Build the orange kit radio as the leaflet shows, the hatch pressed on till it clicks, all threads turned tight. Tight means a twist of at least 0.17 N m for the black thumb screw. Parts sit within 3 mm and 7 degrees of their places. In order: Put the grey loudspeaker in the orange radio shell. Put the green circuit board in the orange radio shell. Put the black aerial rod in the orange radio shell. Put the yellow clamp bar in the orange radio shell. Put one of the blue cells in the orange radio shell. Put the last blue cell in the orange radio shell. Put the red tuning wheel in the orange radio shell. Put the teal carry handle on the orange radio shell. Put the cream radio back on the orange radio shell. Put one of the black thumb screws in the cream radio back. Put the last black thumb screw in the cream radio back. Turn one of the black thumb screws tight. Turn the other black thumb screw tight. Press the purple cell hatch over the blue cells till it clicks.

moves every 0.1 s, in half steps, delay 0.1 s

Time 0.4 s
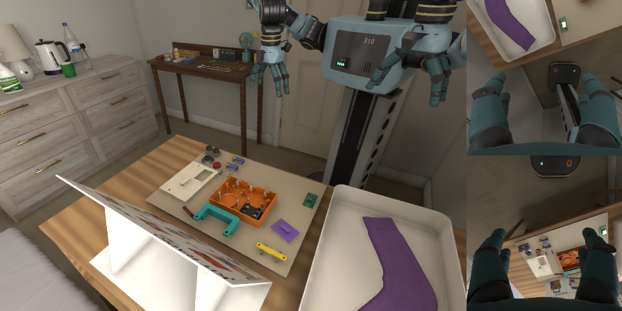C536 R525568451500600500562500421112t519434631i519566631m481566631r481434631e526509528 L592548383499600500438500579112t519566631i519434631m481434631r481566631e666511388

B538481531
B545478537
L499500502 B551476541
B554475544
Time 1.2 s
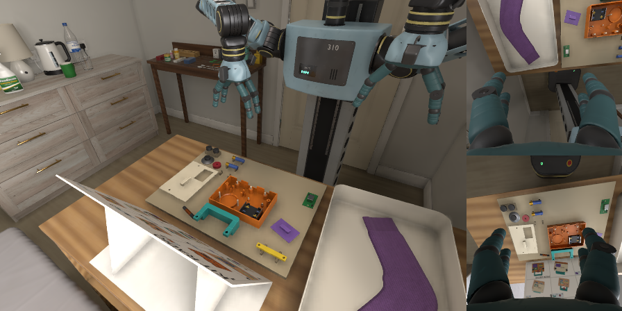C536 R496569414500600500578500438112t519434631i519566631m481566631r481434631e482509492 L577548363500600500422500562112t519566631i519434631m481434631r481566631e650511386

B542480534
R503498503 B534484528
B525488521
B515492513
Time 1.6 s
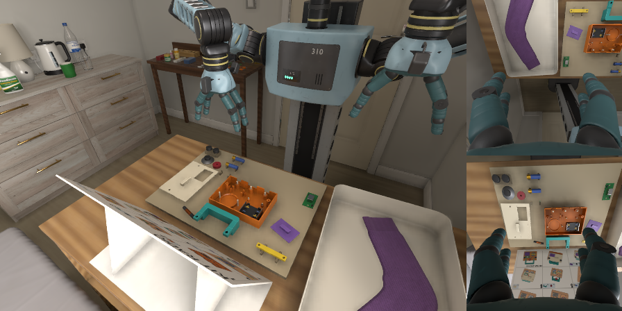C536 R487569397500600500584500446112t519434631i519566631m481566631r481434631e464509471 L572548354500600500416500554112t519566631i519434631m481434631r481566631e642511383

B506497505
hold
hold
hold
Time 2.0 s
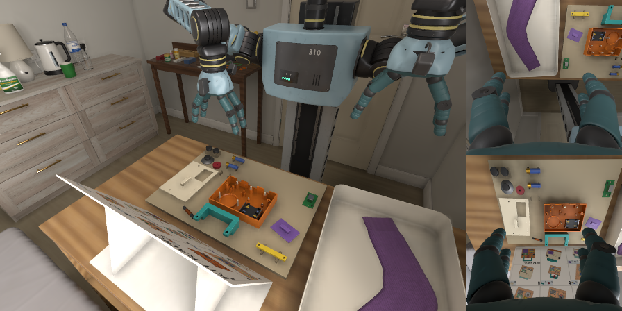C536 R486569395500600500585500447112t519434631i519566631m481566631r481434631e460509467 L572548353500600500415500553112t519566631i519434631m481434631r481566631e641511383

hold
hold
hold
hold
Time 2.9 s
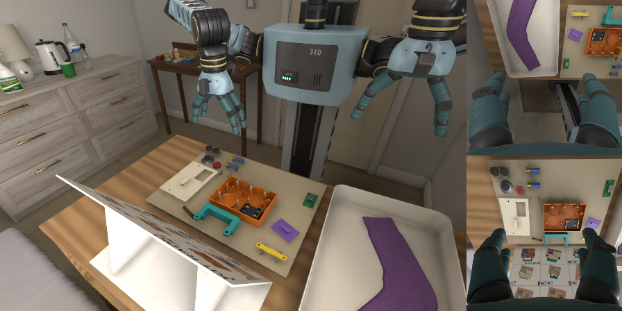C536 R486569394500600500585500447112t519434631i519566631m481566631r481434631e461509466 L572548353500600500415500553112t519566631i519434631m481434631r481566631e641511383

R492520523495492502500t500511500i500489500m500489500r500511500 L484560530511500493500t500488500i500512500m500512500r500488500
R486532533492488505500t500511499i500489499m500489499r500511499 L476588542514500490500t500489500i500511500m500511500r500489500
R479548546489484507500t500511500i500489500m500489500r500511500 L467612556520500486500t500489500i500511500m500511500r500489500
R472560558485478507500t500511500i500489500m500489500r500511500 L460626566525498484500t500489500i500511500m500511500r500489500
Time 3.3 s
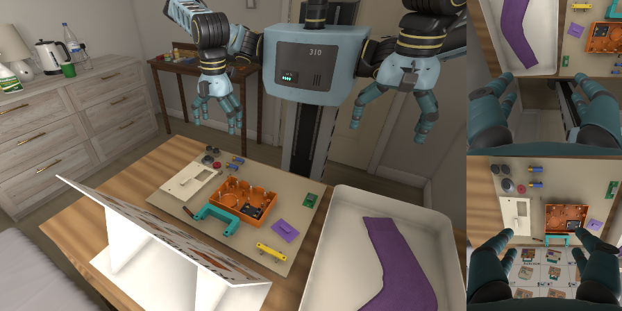C536 R485572397499600498586500450090t519447631i519553631m481553631r481447631e458509469 L570556356503600504415500553090t519552631i519447631m481447631r481553631e639512381

R467572571482474508500t500512500i500488500m500488500r500512500 L457632576528498483500t500489500i500511500m500511500r500489500
R464578580479468509500t500512500i500489500m500489500r500511500 L456634580530498483500t500489500i500511500m500511500r500489500
R463582589478466509500t500512500i500489500m500489500r500511500 L455634581530500483500t500489500i500511500m500511500r500489500
R462582592476464506500t500511500i500488500m500488500r500512500e449586626 L456636578530500483500t500488500i500511500m500511500r500489500
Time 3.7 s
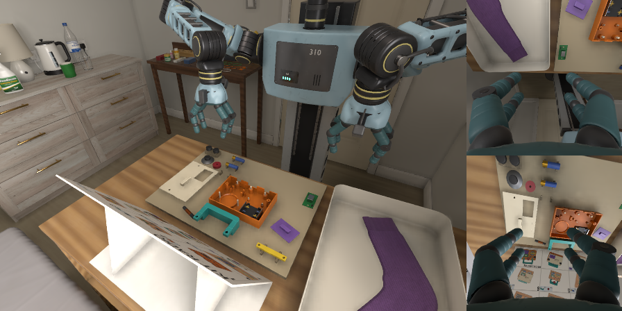C536 R480582406495599488592500462062t519462631i519540631m481540631r481460631e451514481 L564577367512598519415501552063t519539631i519459631m481459631r481541631e631515375

R464584591476464506500t500505500i500490500m500490500r500510500e454616636 L458638574530498483500t500488500i500512500m500512500r500488500
R465584587477466504500t500504500i500495500m500495500r500505500e471626643 L462638567526498486500t500487500i500512500m500512500r500488500
R466584579479470505500t500504499i500495499m500495499r500505499e491624633 L470634553521498489500t500494500i500513500m500513500r500487500
R472582569482474504500t500512497i500484496m500484496r500516496e508608622 L479624539515500493500t500495499i500506499m500506499r500494499
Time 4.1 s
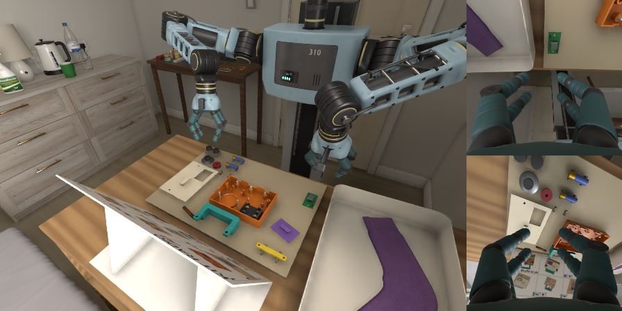C536 R473596420496596474598499481041t519472631i519529631m481529631r481471631e444529502 L557598379522592534415501552035t519524632i519472632m481472632r481528632e617522369

R477582557484480503500t500500499i500498500m500498500r500502500 L489600524i500506499m500506499r500494499
R481578544488486504500t500497501 L495574513t500491498i500510497m500510497r500490497
R488570532493490502500 L500544504t500499500i500503500m500503500r500497500
R495558519 L501524503t500492498i500513496m500513496r500487496
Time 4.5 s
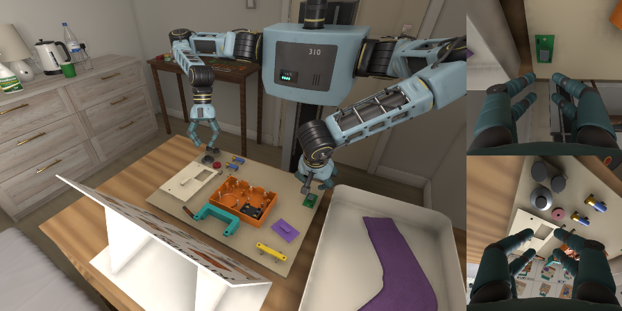C536 R469609429498593464600499493032t519475630i519523631m481523631r481477631e446545520 L554615384525588540415500552020t519518630i519482631m481482631r481519631e608530366

R498542510497496501500i500502500m500502500r500498500 Lt500503501i500497501m500497501r500503501
R500528504
R501516503
R501510503 Li500497501m500497501r500503501
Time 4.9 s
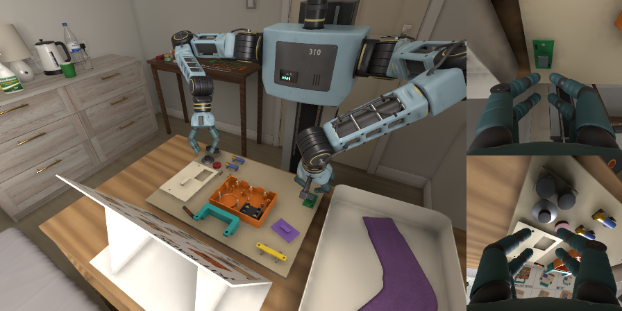C536 R468617431499593462600500497037t519473631i519527631m481527631r481473631e447547523 L554618384525588540415500552015t519516631i519485630m481485630r481515630e607532366

hold
hold
hold
hold
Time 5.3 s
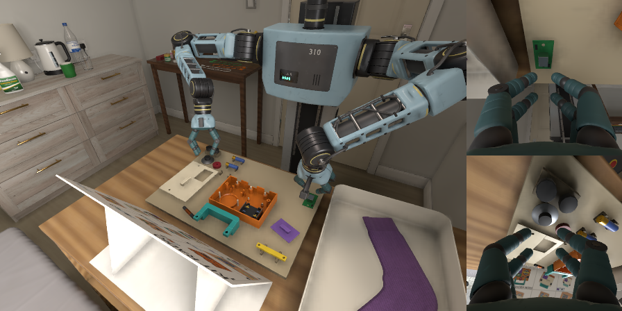C536 R468618431499593462600500497038t519473631i519527631m481527631r481473631e447547523 L554618384524588540415500552020t519518631i519482631m481482631r481518631e607532366

hold
hold
R504498501 L504498501
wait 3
R504510501
R504522501500502500500
R504530500
R504532501
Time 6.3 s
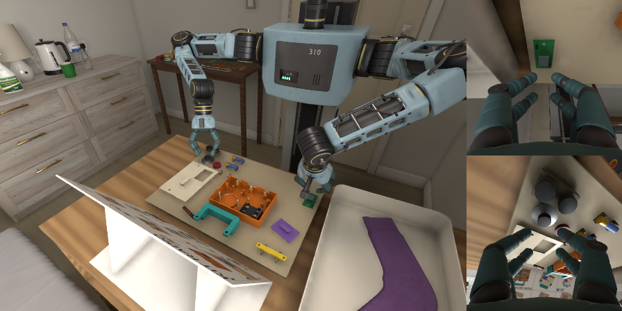C536 R468620431499593462600500496038t519473631i519527631m481527631r481473631e446547522 L554618384524588540415500552020t519518631i519482631m481482631r481518631e607532366

R504528501
R504522501
hold
R502506501
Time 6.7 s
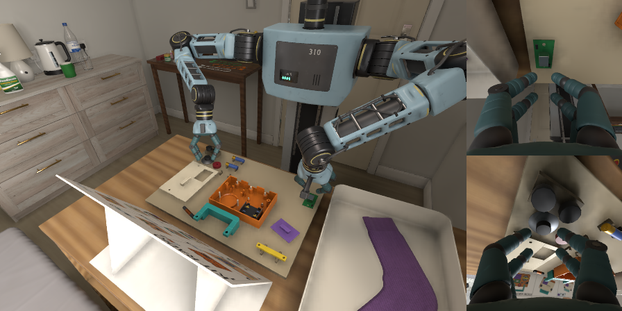C536 R469625431499593462600500496038t519473631i519527631m481527631r481473631e446548520 L554618384524588540415500552020t519518631i519482631m481482631r481518631e607532366

hold
hold
hold
Rt500506500i500494500m500494500r500506500
Rt500502500i500498500m500498500r500502500
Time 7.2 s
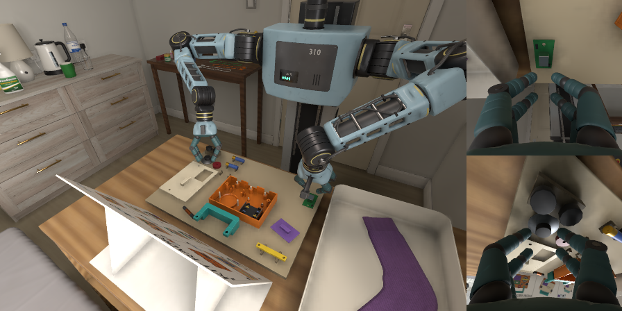C536 R469625431498593462600500496038t519473631i519527631m481527631r481473631e446548520 L554618384524588540415500552020t519518631i519482631m481482631r481518631e607532366

Rt500505498i500492498m500492498r500508498
Rt500505500i500495500m500495500r500505500
hold
Ri500497501m500497501r500503501
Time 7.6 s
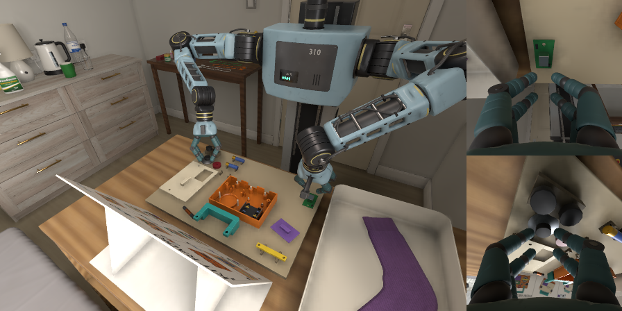C536 R469625431498593462600500496026t519479630i519521630m481521630r481479630e446548520 L554618384524588540415500552020t519518631i519482631m481482631r481518631e607532366

Rt500504500i500496500m500496500r500504500
Rt500503499i500495499m500495499r500505499
Rt500507497i500489496m500490496r500510496
R502496501t500511496i500484494m500485494r500515494
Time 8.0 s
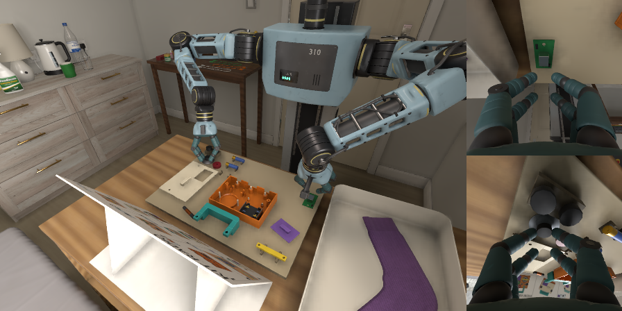C536 R469625431498593462600500496020t519482631i519518631m481517631r481483631e446548520 L554618384524588540415500552020t519518631i519482631m481482631r481518631e607532366

R502480501i500484494m500488495r500512495
R502462501500498500500i500483494m500492497r500508497
R505446493500492500500t500510497
R511440483500482500500
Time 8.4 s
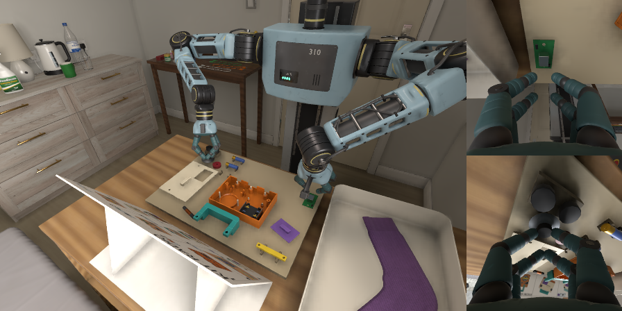C536 R469623431499593462600500496018t519484630i519517631m481506627r481494627e446548521 L554618384525588540415500552020t519518631i519482631m481482631r481518631e607532366

R522454457500458500500
R535472428500430500500e474482416
R552488395500398500500
R563496370500374500500
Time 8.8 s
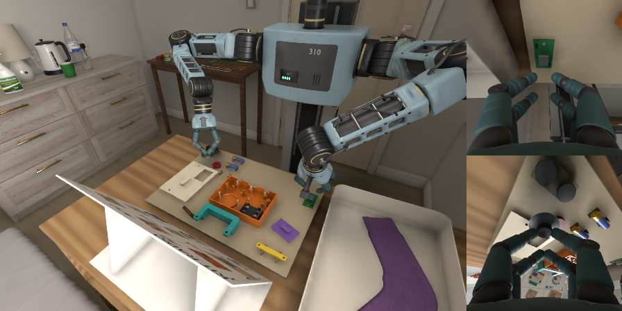C536 R471616426505593463599500514017t519483631i519517631m481506627r481494627e444545516 L554618384525588540415500552020t519518631i519482631m481482631r481518631e607532366

R572496356500358500500
R575496349498350499500
R577494349497350497500
R574496357497356497500
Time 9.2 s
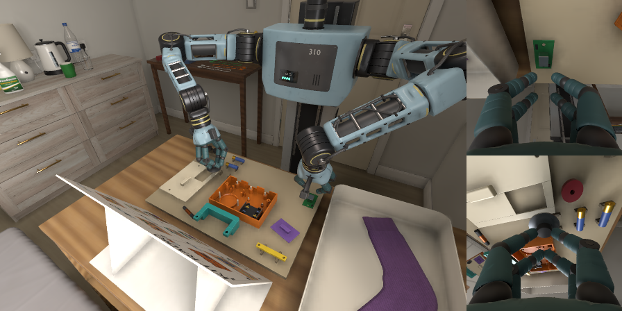C536 R481616405527594478565499576017t519484631i519517631m481506627r481494627e442543487 L554618384525588540415500552020t519518631i519482631m481482631r481518631e607532366

R567496378497376497500
R554498405497402497500
R537500441497436497500
R520506469496464499500
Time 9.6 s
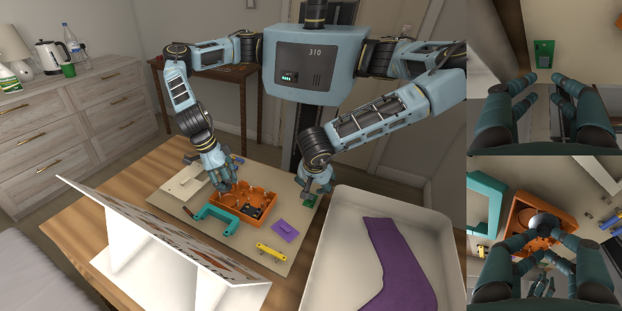C536 R491615385537593502499499600017t519484631i519517631m481506627r481494627e453547457 L554618384524588540415500552020t519518631i519482631m481482631r481518631e607532366

R509518488
R501528496
R500528500
R499520502
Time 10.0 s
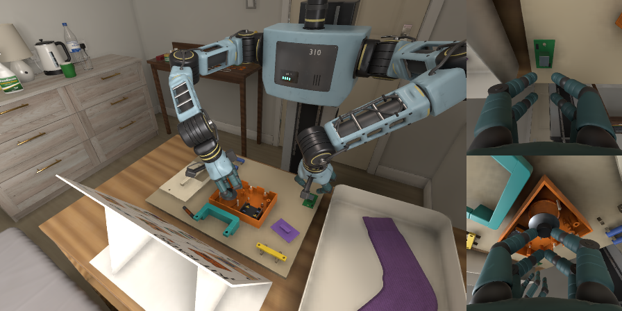C536 R494618381537593506483500599017t519484631i519517631m481506627r481494627e458550451 L554618384524588540415500552020t519518631i519482631m481482631r481518631e607532366

R499510502
hold
hold
hold
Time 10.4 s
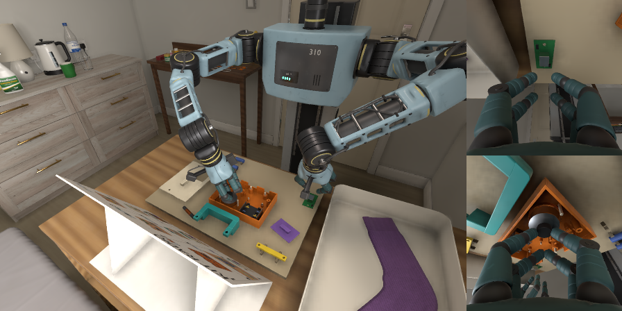C536 R494620381537593506483500599017t519484631i519517631m481506627r481494627e459551451 L554618384524588540415500552020t519518631i519482631m481482631r481518631e607532366

R501500503
hold
R500500504
hold
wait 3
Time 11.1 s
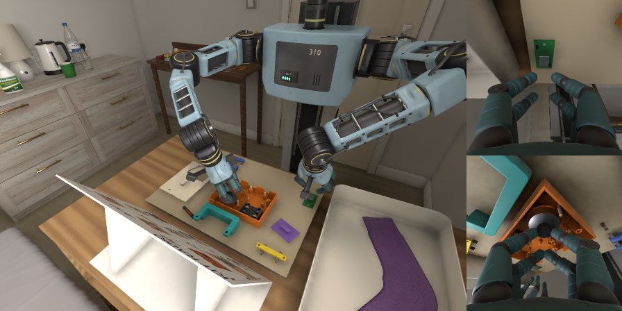C536 R494621381537593506484500599017t519484631i519517631m481506627r481494627e458551451 L554618384524588540415500552020t519518631i519482631m481482631r481518631e607532366

R499506504 L500512500
R497512503 L500524500e495522496
R497514503 L500532500e496534494
R499514504 L498534499e496536494
R501512503 L499530502498500499500e495530496
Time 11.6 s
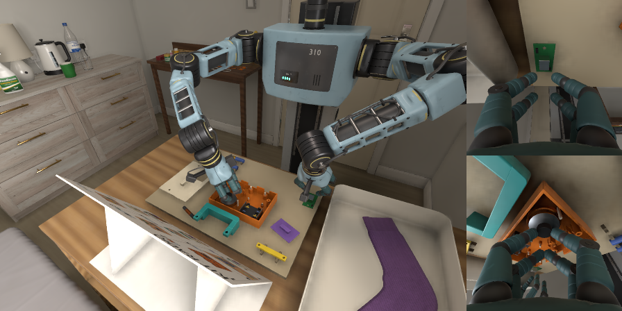C536 R493622381537593506484500599017t519484631i519517631m481506627r481494627e458552451 L554621384525588540415500552020t519518631i519482631m481482631r481518631e607534366

R501512503 L501526503
R501510503 L501516503
R499510502
hold
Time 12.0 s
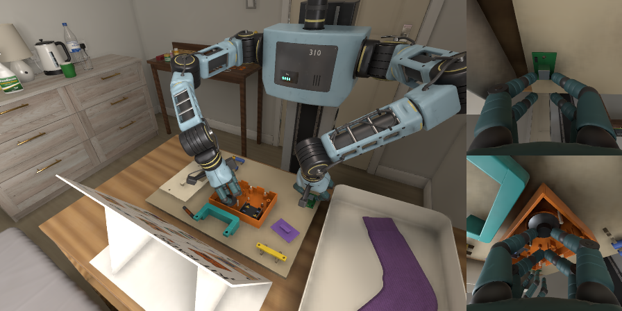C536 R494624381537593506484500599017t519483631i519517631m481506627r481494627e459553451 L554626384525588540415500552020t519518631i519482631m481482631r481518631e606538365

hold
hold
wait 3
L497500501
hold
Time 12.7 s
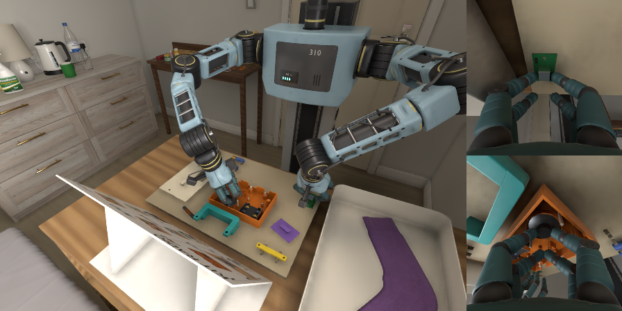C536 R493625381537593506484500599017t519483631i519517631m481506627r481494627e459553451 L554626384525588540415500552020t519518631i519482631m481482631r481518631e606538365

hold
L499498502
hold
hold
R499498502
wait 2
R501500503
R501498503
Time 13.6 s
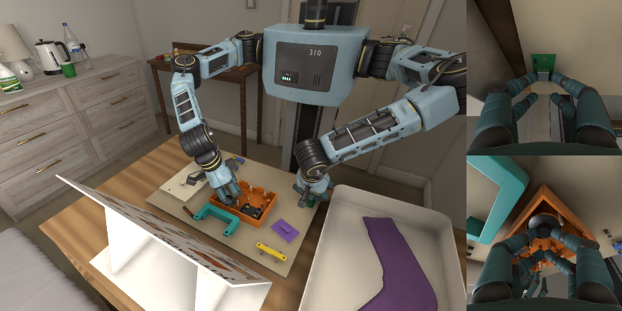C536 R493625381537593506484500599017t519483631i519517631m481506627r481494627e459553451 L554626384525588540415500552020t519518631i519482631m481482631r481518631e606538365

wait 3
R501502503t500507498i500488496m500497499r500503499 Lt500495500i500505500m500505500r500495500
R501504503t500502500i500496499m500499500r500501500
Rt500499500i500501500m500501500r500499500 Lt500495500i500505500m500505500
R501500503t500497500i500504500m500503500r500497500 Lt500499500i500501500m500501500r500499500
